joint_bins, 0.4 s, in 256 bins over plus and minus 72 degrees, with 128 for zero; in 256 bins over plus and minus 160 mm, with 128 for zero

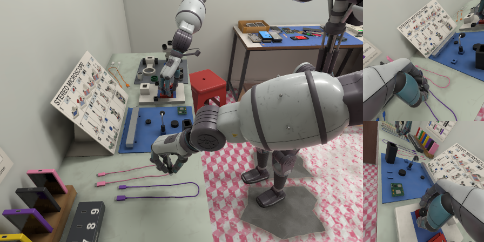R joints 88 60 -108 109 46 -33 41, 627 -239 860, 0 -1 -100, 86 52 0, 31, tips 21 32 153, 34 84 155, 9 84 154. L joints 101 49 -117 85 98 -25 -9, 778 270 913, 0 0 -100, -78 63 0, 5, tips 21 -44 152, 34 -67 154, 9 -71 154. Torso joints 546. Base. Camera 882 694 1478, -24 -72 -65, -95 32 -1

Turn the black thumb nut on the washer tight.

143 124 109 119 188 144 52 68 128 128 128 128 128 128 128 128 128 128 128 128 128 128 128 128 0 128 128 128 128 128 128 128 128 128 128 128 128 128
